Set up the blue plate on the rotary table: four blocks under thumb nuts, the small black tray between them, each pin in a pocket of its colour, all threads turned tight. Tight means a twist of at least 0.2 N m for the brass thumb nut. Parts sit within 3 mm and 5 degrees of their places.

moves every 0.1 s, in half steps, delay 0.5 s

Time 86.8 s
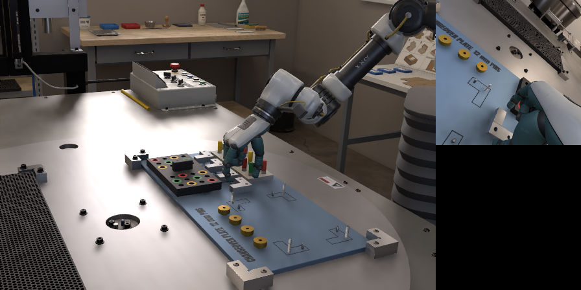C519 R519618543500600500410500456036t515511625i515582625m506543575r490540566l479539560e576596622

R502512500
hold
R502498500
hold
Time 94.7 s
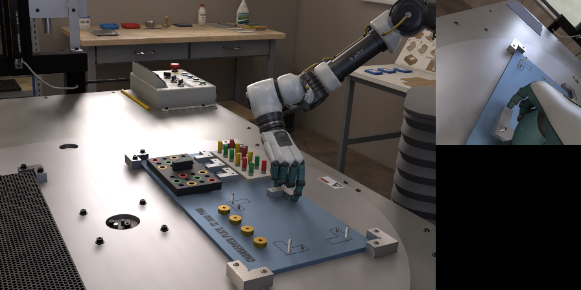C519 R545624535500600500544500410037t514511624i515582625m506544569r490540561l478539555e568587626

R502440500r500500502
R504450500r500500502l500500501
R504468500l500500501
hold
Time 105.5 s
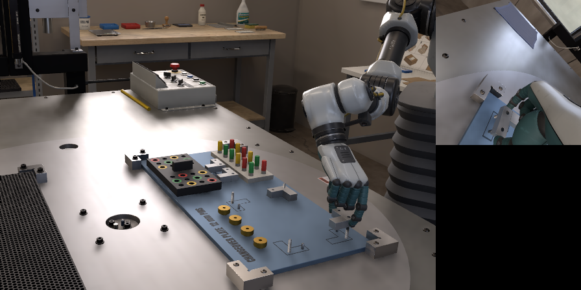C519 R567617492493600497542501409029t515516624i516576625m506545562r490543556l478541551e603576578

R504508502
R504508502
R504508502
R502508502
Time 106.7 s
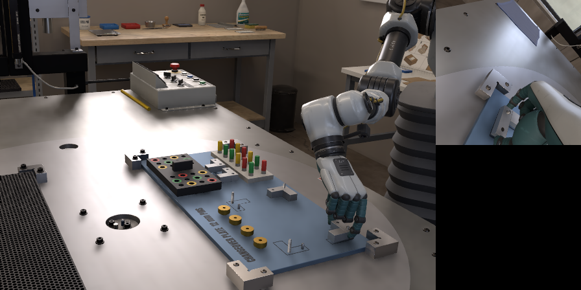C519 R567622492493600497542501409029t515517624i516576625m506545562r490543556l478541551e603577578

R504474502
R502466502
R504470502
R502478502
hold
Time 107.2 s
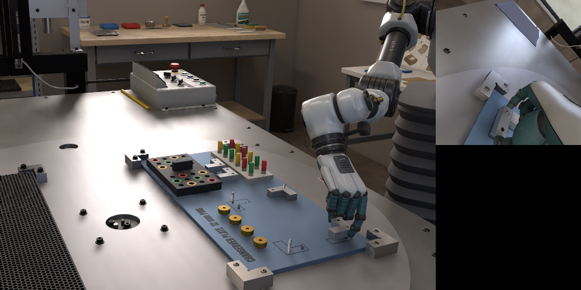C519 R567622492493600497542501409029t515517624i516576625m506545562r490543556l478541551e603577578

hold
hold
hold
R504496500
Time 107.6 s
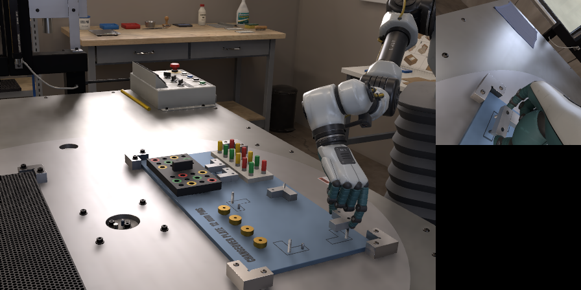C519 R567617492492600497542500409029t515517624i516576625m506545562r490543556l478541551e603576578

hold
R504498498
R504502500
R504506500
R504508502
R502508502
R502508502
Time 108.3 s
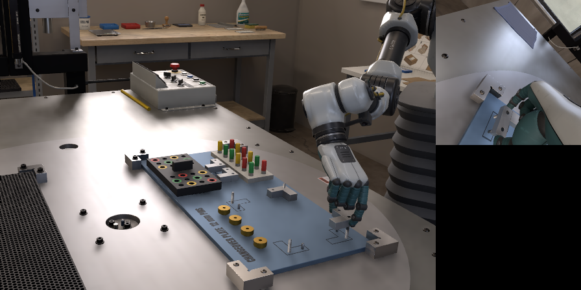C519 R567616492493600497542501409029t515517624i516576625m506545562r490543556l478541551e603576578

R502508502
R504508500
R504508502
R504506500
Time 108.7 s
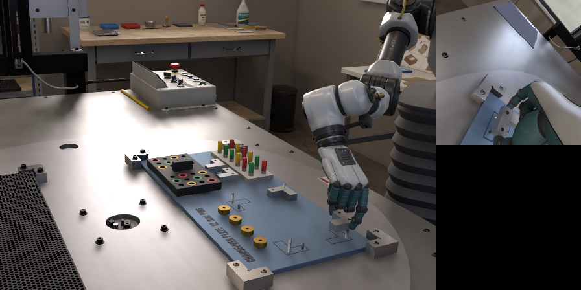C519 R567618491493600497542501409029t515517624i516576625m506545562r490543556l478541551e603576578

R502506502
R502506500
R504508502t503517497i501482496
R504508502
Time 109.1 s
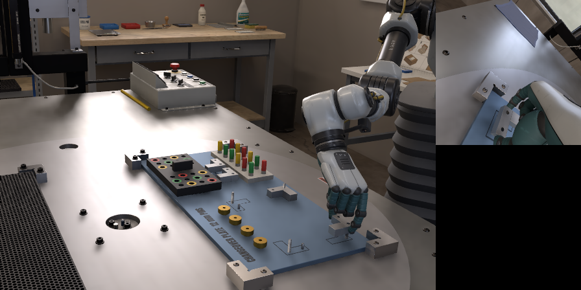C519 R567620491493600497542501409029t515517624i516576625m506545562r490543556l478541551e603576578

R504506502
hold
hold
hold
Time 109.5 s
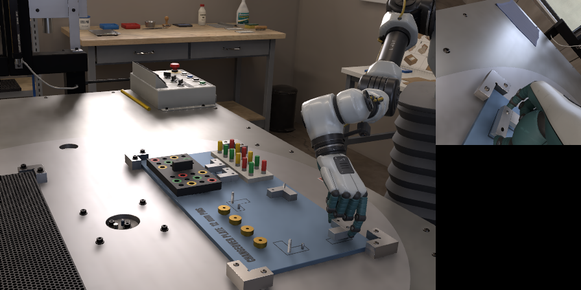C519 R567623491493600497542501409029t515517624i516576625m506545562r490543556l478541551e603576578

Rt501509499i501491499
Rt499500500i500499500
Rt500498500i500502500
Rt500496500i500504500
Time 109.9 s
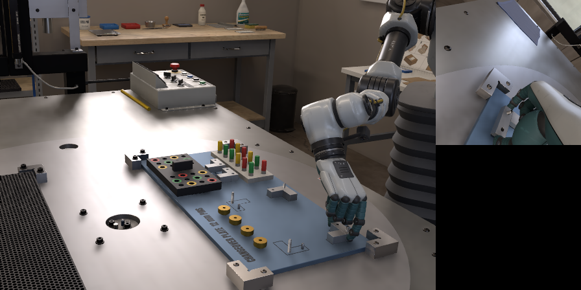C519 R567624491493600497542501409029t516516624i515576625m506545562r490543556l478541551e603576578

Rt500496500i500505500m500499503r500499502l500499501
Rm500499506r500500504l500499504
Rt500499500r500498505l500499503
Rm500500506r500499503l501499505
Ri501500500m500500506r500500502l501499504
Rr500500502l501499504
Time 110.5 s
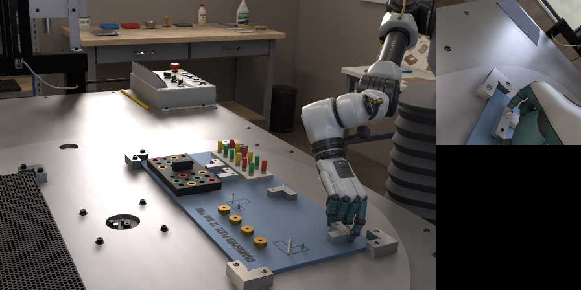C519 R567624491493600497542501409034t516513624i514579625m506545562r490543556l478541551e603577578

R502488502m500500503r500500502l500500502
R502474502r500500502
R502454500r500500502
R504440500
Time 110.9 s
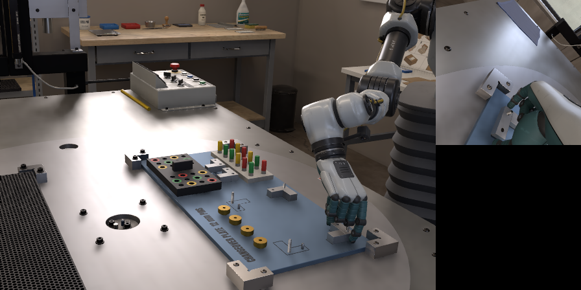C519 R567624491493600497542501409037t516511624i514582625m506544570r490541561l478540556e603577578

R504436500r500499501
R504446502r500499501
R502462502
R502480502
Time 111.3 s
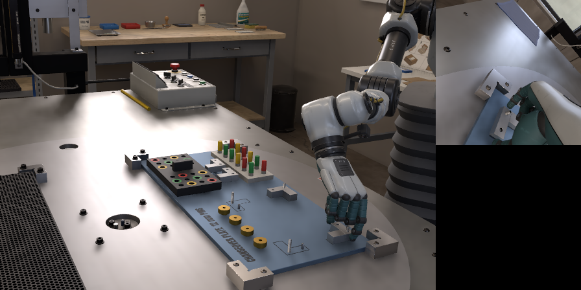C519 R567621492493600497542501409037t516511624i515582625m506544574r490541564l478539559e603576578

hold
hold
B501500501
B504496511
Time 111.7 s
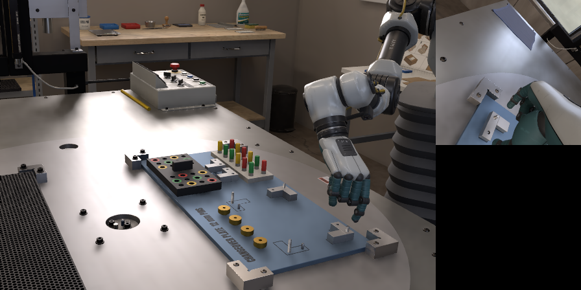C519 R567611491492600497542500409037t516511624i515582625m506544574r490540566l478539559e603575577

R504496500 B511490528
B517485543
B520483547
B516486538
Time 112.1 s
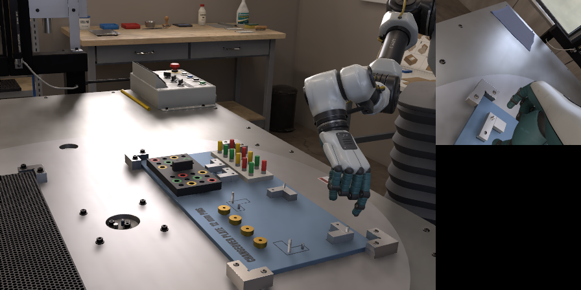C519 R567610491493600497542501409037t516511624i515582625m506544574r490540566l478539559e603574577

B509492521
hold
hold
hold
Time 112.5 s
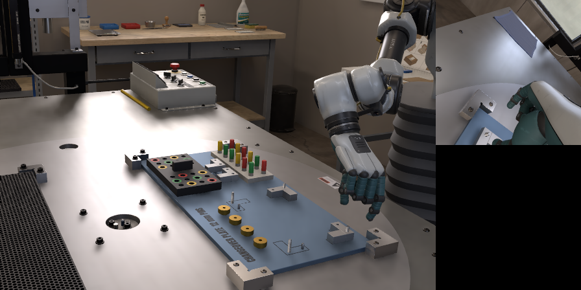C519 R573609480493600496550500413037t516511624i515582625m506544574r490540566l478539559e601574566

hold
hold
hold
hold
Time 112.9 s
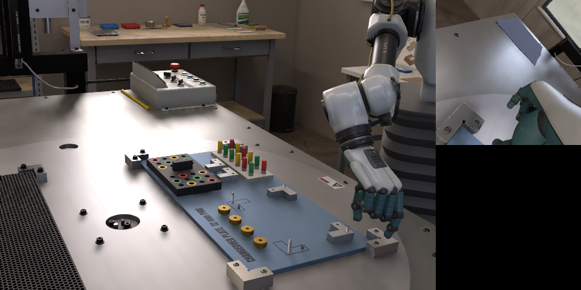C519 R577610472493600496555501416037t516511624i515582625m506544574r490540566l478539559e601575563

hold
hold
hold
R487496521
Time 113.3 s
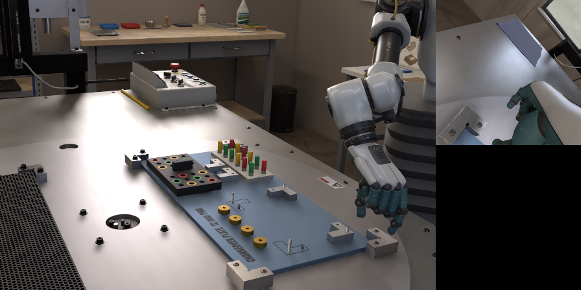C519 R577610473493600496555501416037t516511624i515582625m506544574r490540566l478539559e600574562

R470498545500500498500
R450498574502502496500
R440498591504504494500
R431498603504504494500
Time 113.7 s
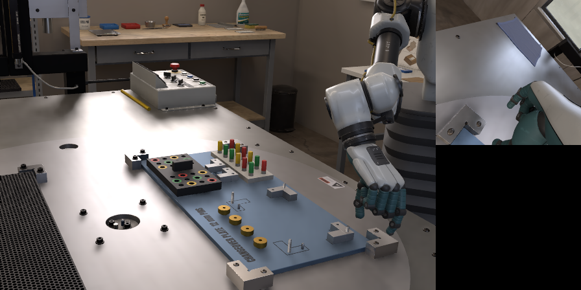C519 R577609473493600496555501416037t516511624i515582625m506544574r490540566l478539559e600574563

R429498605504504492500
R431498603504502492500
R431498603506502492500
R429498605506502492500
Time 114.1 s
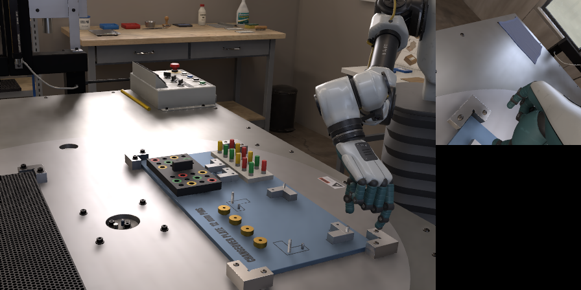C519 R570610482494600497554500416037t516511624i515582625m506544574r490540566l478539559e594582571

R429498607506504492500
R429498605504504490500
R429498605504504490500
R429498603504504492500
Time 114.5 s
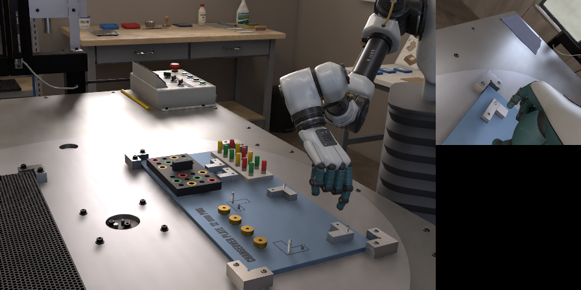C519 R556610502499600499552500415037t516511624i515582625m506544574r490540566l478539559e580589586

R431498603504504492500
R431498603504504492500
R429498605504502492500
R429498603504502492500
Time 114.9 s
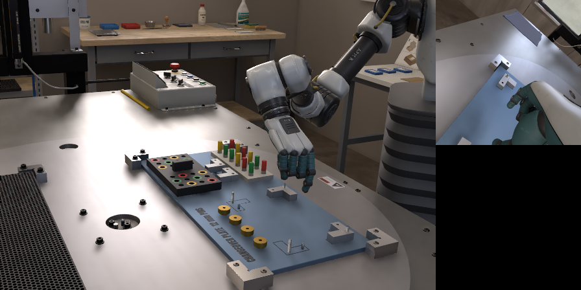C519 R542610523504600503550500413037t516511624i515582625m506544574r490540566l478539559e564587607

R429498605504504492500
R429498603504504492500
R431498603504504492500
R435506597504504492500
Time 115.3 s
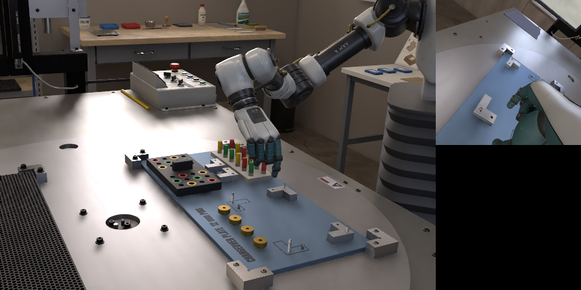C519 R528610542509599505548500412037t516511624i515582625m506544574r490540566l478539559e552577626

R444518587
R465534556502502496500
R485542527
R502532506
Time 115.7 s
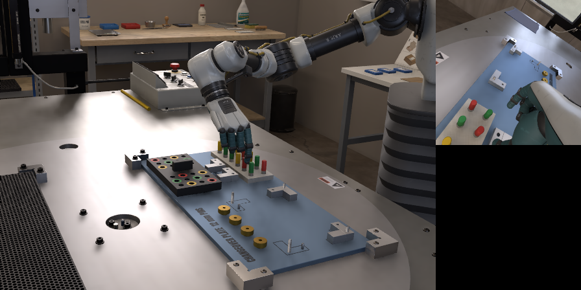C519 R514611562515599508546500411037t516511624i515582625m506544574r490540566l478539559e545564639

hold
hold
hold
hold
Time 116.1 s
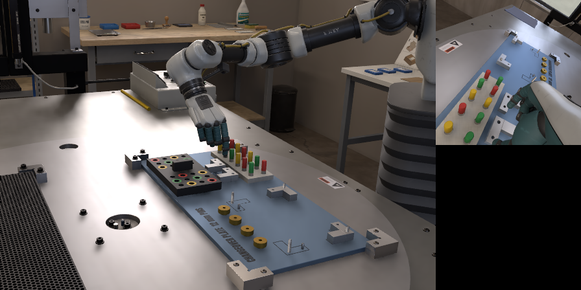C519 R504615577519598509544500410037t516511624i515582625m506544574r490540566l478539559e545562641

hold
hold
R502496498
hold
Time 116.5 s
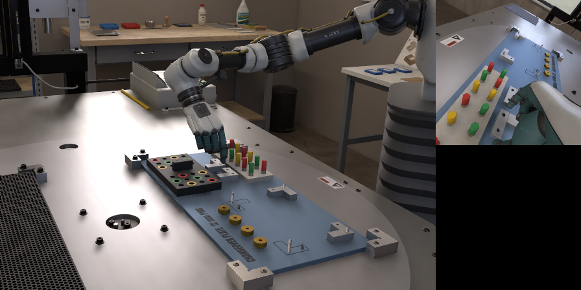C519 R504619577519598509544500410037t516511624i515582625m506544574r490540566l478539559e545563640

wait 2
R506508502
R506518502
R506526502
R504520500
